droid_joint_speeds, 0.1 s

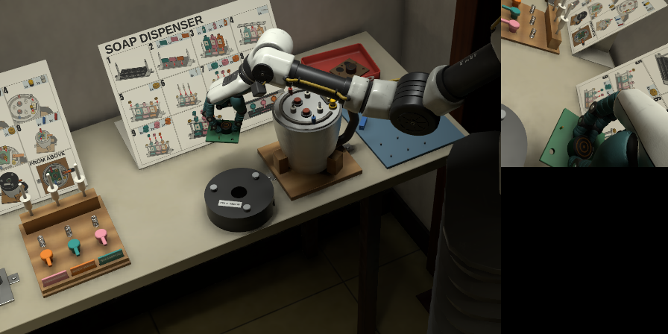R joints 32 13 72 20 -66 -8, 616 -316 937, 4 5 -100, 100 7 4, 20, tips 15 30 124, 24 64 125, 6 65 125, -10 43 56, -22 42 51. Torso joints 452. Base. Camera 202 1001 2150, 19 -69 -70, -98 -20 -7

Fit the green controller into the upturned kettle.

[-0.22, 0.45, 0.85, 0.72, -0.53, -0.09, 0.95, 0.000, 0.000, 0.000, 0.000, 0.000, 0.000, 0.000, 0.000, 0.000, 0.000, 0.000, 0.000, 0.000, 0.000, 0.000, 0.000, 0.000, 0.000, 0.00]
